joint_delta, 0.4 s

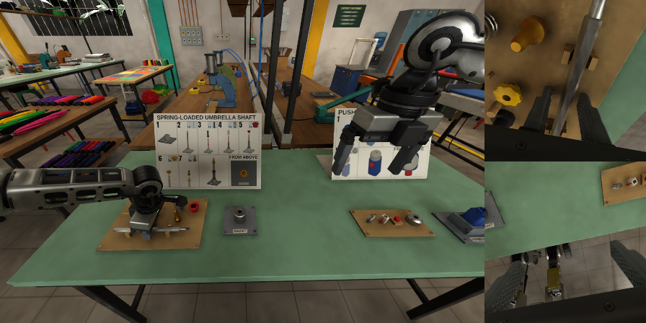R joints 115 60 -96 110 -73 101 -129, 393 -261 289, 0 0 -100, 0 -100 0, 110. L joints 85 47 -111 101 -107 79 -31, 427 275 25, -1 26 -97, -100 0 0, 32. Torso joints 397. Base. Camera 127 -2 505, 80 -1 -59, -2 -100 0

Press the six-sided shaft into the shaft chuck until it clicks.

L503501502502502504499468
